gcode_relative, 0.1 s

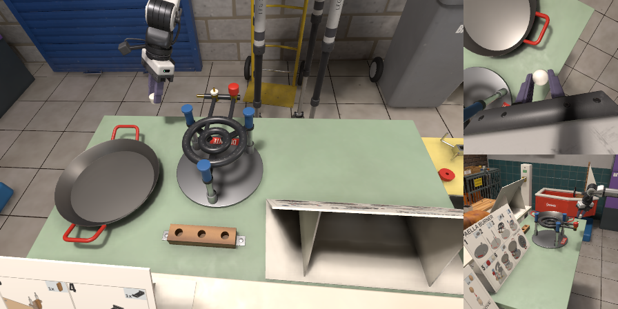R 657 -489 130, 22 -31 -92, -81 -59 1, 29. Base. Camera 1257 -210 616, -61 -7 -79, -3 100 -7

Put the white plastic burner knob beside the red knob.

G91 G1 X0.8 Y18.9 Z12.4 A0.1 B0.0 C-1.8 S20.6
